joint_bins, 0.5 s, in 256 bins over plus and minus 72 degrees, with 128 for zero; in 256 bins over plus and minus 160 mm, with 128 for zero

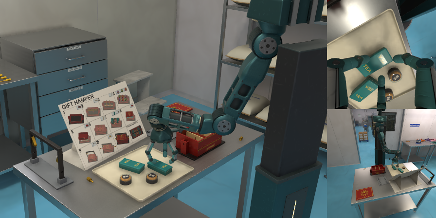R joints -56 14 88 -37 -110 -95, 314 259 63, -14 -4 -99, -74 67 8, 62, tips 0 -39 146, 34 20 146, -34 20 146. Torso joints 824. Base. Camera -916 1077 936, 77 -50 -40, -53 -84 4

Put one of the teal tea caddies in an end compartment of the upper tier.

128 128 125 129 130 130 109 128 128 128 128 128 128 128 128 128 128 128 128 128
